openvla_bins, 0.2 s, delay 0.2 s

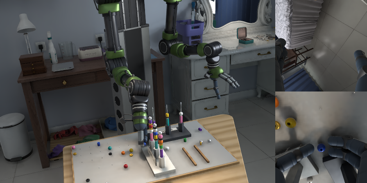R 21 221 1213, 9 93 37, 6 -37 93, 23, tips 0 -21 129, 12 20 131, -12 20 130. L 471 -2 1537, 45 86 -23, -34 40 85, 126, tips 0 75 145, 12 -74 147, -12 -74 147. Base. Camera 670, -9 -93 -37

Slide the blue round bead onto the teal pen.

128 128 128 128 128 128 47 128 128 129 128 128 128 128 128 128 128 128 128 128 128 128 255 128 128 128 128 128 128 128 128 128 128 128 128
